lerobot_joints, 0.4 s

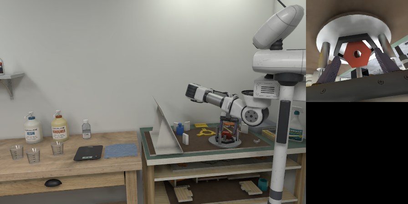R joints 9 103 101 115 -112 -101 -30, 434 -291 899, 1 51 -86, -100 2 0, 78. Torso joints 629. Base. Camera 89 1214 1416, 50 -84 -21, -86 -51 -3
{"j1.pos": 8.9, "j2.pos": 102.6, "j3.pos": 101.2, "j4.pos": 114.6, "j5.pos": -112.4, "j6.pos": -101.4, "j7.pos": -29.6, "grip.pos": 71, "t1.pos": 629.3, "forward.pos": 0.0, "left.pos": 0.0, "turn_left.pos": 0.0}

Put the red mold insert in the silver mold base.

{"j1.pos": 8.0, "j2.pos": 101.6, "j3.pos": 102.4, "j4.pos": 115.8, "j5.pos": -110.9, "j6.pos": -100.5, "j7.pos": -29.9, "grip.pos": 71, "t1.pos": 629.3, "forward.pos": 0.1, "left.pos": 0.1, "turn_left.pos": 0.0}
